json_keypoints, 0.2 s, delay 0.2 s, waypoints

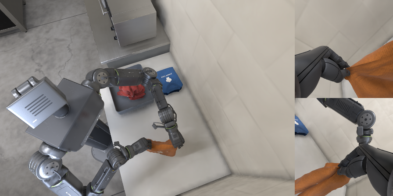R 395 51 290, 37 28 -89, 44 79 43, 0, tips 12 32 105, 18 43 106, 3 44 107, -11 39 103, -24 40 92. L 542 100 288, 25 -10 -96, -67 70 -25, 0, tips 13 -33 103, 19 -44 106, 3 -38 105, -10 -38 102, -23 -40 92. Base. Camera 487 -47 1208, -20 34 -92, 92 40 -5
{"right": {"points": [351.0, 16.8, 396.2, 390.9, 42.8, 285.6, 399.7, 58.6, 294.3], "thumb": [12.0, 31.7, 105.4], "index": [17.8, 43.3, 105.8], "middle": [3.4, 44.4, 106.8], "ring": [-10.5, 39.2, 102.7], "little": [-23.6, 40.1, 92.1]}, "left": {"points": [511.8, 112.2, 403.6, 535.6, 106.6, 285.7, 548.9, 92.5, 290.8], "thumb": [13.4, -33.0, 103.1], "index": [19.0, -43.9, 106.1], "middle": [3.1, -38.2, 105.4], "ring": [-10.3, -38.0, 102.2], "little": [-23.1, -40.0, 91.9]}, "base": [0.0, 0.0, 0.000]}

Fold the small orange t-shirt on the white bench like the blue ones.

{"right": {"points": [377.9, -18.4, 411.6, 427.8, 6.4, 304.8, 439.3, 19.1, 315.0], "thumb": [21.3, 81.4, 66.8], "index": [14.6, 14.7, 87.9], "middle": [4.7, 26.3, 95.7], "ring": [-10.2, 37.8, 102.0], "little": [-23.4, 40.5, 92.1]}, "left": {"points": [552.4, 58.7, 421.7, 582.2, 50.5, 305.3, 594.7, 36.0, 311.2], "thumb": [20.9, -75.2, 70.6], "index": [13.1, -12.9, 86.5], "middle": [5.4, -24.5, 95.8], "ring": [-10.3, -37.9, 102.2], "little": [-23.3, -40.2, 91.9]}, "base": [-0.1, -0.5, -0.001]}
